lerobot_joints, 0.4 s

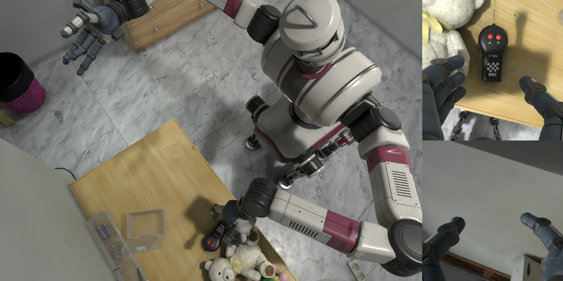R joints 153 75 85 108 39 13 42, 777 -335 447, 91 37 21, 31 -25 -92, 72, tips 0 -45 145, 23 103 129, 0 44 147, -23 103 129. L joints 149 46 72 112 85 73 -6, 694 197 87, 36 -3 -93, 27 -95 13, 70, tips 0 44 145, 23 -43 147, 0 -43 147, -23 -43 147. Torso joints 23. Camera 780 244 973, -23 -31 -92, -81 59 0
{"right_j1.pos": 153.3, "right_j2.pos": 75.4, "right_j3.pos": 84.8, "right_j4.pos": 107.9, "right_j5.pos": 38.6, "right_j6.pos": 13.2, "right_j7.pos": 41.6, "right_grip.pos": 57, "right_thumb_x.pos": 0.0, "right_thumb_y.pos": -45.4, "right_thumb_z.pos": 144.6, "right_index_x.pos": 23.0, "right_index_y.pos": 102.5, "right_index_z.pos": 129.0, "right_middle_x.pos": 0.0, "right_middle_y.pos": 43.8, "right_middle_z.pos": 146.5, "right_ring_x.pos": -23.0, "right_ring_y.pos": 102.5, "right_ring_z.pos": 129.0, "left_j1.pos": 148.8, "left_j2.pos": 46.5, "left_j3.pos": 72.2, "left_j4.pos": 112.5, "left_j5.pos": 85.4, "left_j6.pos": 72.8, "left_j7.pos": -6.1, "left_grip.pos": 55, "left_thumb_x.pos": 0.0, "left_thumb_y.pos": 44.2, "left_thumb_z.pos": 145.3, "left_index_x.pos": 23.0, "left_index_y.pos": -43.2, "left_index_z.pos": 146.9, "left_middle_x.pos": 0.0, "left_middle_y.pos": -43.2, "left_middle_z.pos": 146.9, "left_ring_x.pos": -23.0, "left_ring_y.pos": -43.2, "left_ring_z.pos": 146.9, "t1.pos": 22.7}

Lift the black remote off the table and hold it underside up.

{"right_j1.pos": 153.4, "right_j2.pos": 75.4, "right_j3.pos": 84.8, "right_j4.pos": 108.0, "right_j5.pos": 38.6, "right_j6.pos": 13.2, "right_j7.pos": 41.5, "right_grip.pos": 57, "right_thumb_x.pos": 0.0, "right_thumb_y.pos": -45.9, "right_thumb_z.pos": 144.4, "right_index_x.pos": 23.0, "right_index_y.pos": 102.4, "right_index_z.pos": 128.7, "right_middle_x.pos": 0.0, "right_middle_y.pos": 44.2, "right_middle_z.pos": 146.5, "right_ring_x.pos": -23.0, "right_ring_y.pos": 102.4, "right_ring_z.pos": 128.7, "left_j1.pos": 143.1, "left_j2.pos": 37.4, "left_j3.pos": 71.4, "left_j4.pos": 94.8, "left_j5.pos": 99.0, "left_j6.pos": 78.5, "left_j7.pos": -18.4, "left_grip.pos": 43, "left_thumb_x.pos": 0.0, "left_thumb_y.pos": 36.5, "left_thumb_z.pos": 145.3, "left_index_x.pos": 23.0, "left_index_y.pos": -34.9, "left_index_z.pos": 147.0, "left_middle_x.pos": 0.0, "left_middle_y.pos": -34.9, "left_middle_z.pos": 147.0, "left_ring_x.pos": -23.0, "left_ring_y.pos": -34.9, "left_ring_z.pos": 147.0, "t1.pos": 22.7}
